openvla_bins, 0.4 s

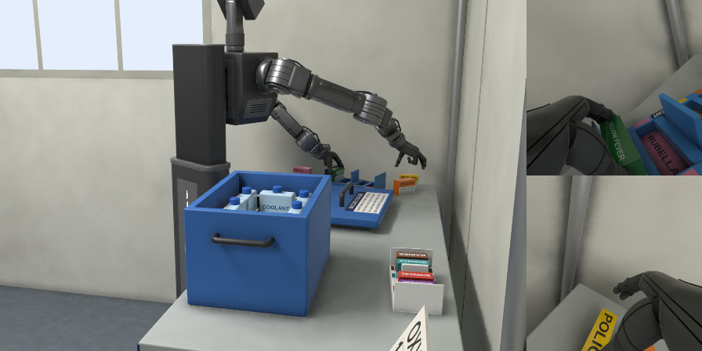R 570 -40 2273, 8 84 54, 98 4 -22, 81, tips 12 -11 103, 20 89 104, 6 89 105, -9 34 55, -18 33 50. L 294 -15 2355, 38 90 21, -54 40 -74, 73, tips 13 4 105, 21 -84 106, 5 -80 106, -9 -36 47, -18 -35 43. Base. Camera 580, 0 -97 -23

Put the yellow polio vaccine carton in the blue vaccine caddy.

128 128 128 128 128 128 255 128 128 128 128 128 128 128 128 128 128 128 128 128 128 128 126 130 129 127 130 122 185 128 128 128 128 128 128 128 128 128 128 128 128 128 128 128 128 128 128
